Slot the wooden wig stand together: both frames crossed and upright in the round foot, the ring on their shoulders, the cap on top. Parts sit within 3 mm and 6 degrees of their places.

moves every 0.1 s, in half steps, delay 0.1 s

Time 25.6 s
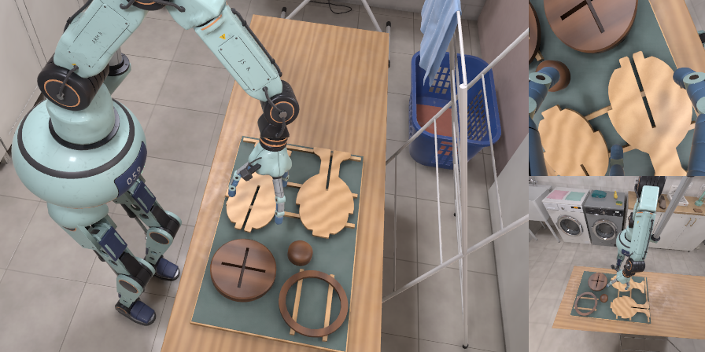C554 R516749418494596472461523589139t500422646i567539646m433539647e461625449

R495500504503520497500t500485492i514508492m486508492
R494508507505530496500t500491495
R495512509508536492500
R493512509508540492500
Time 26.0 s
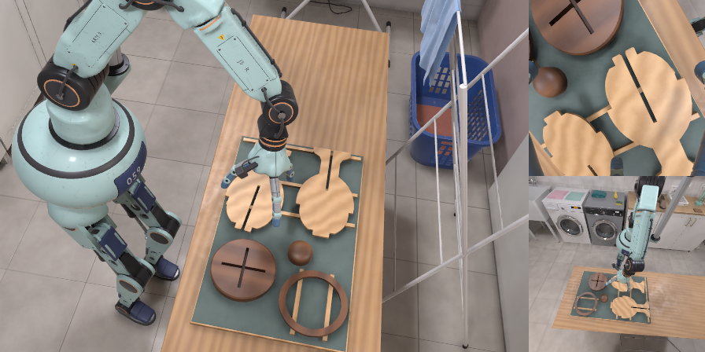C554 R515750419493597477479521595142t500404638i582547638m418547639e461625448

R492510512508542492500
R492510512508542492500
R491510515508542492500
R489508516508542492500
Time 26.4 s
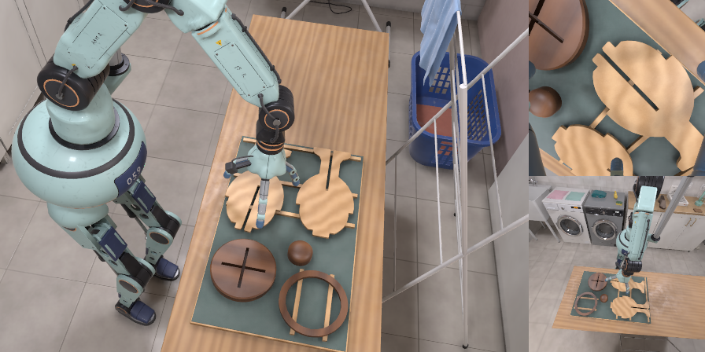C554 R513752422492598484511516598142t500404638i582548638m417548638e461625447

R489506516509542492500
R489508516509542492500
R489508516508542492500
R489508516508542492500
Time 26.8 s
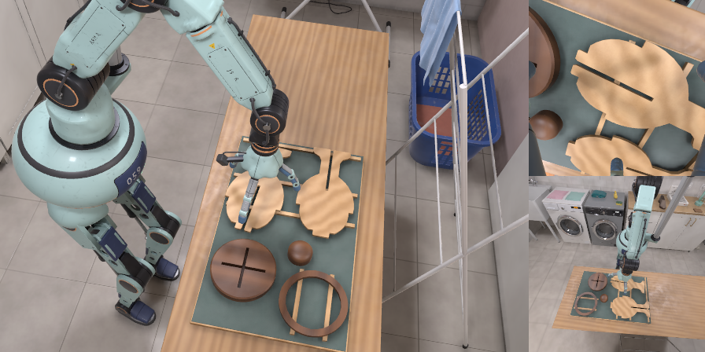C554 R511754426495600493543509590142t500404638i582548638m417548638e459625446

R491510515508538492500
R492512512506532493500
R495514509505526496500
R494516507505520496500
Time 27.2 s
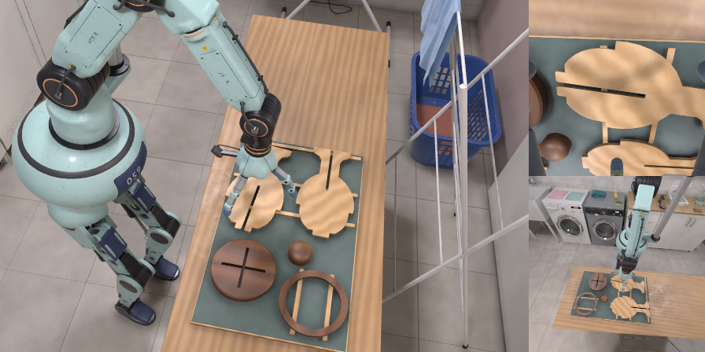C554 R509756429499600498564503576142t500404638i582548638m417548638e458624446

R496520506503514497500
R499520503502506499500
hold
R500504500
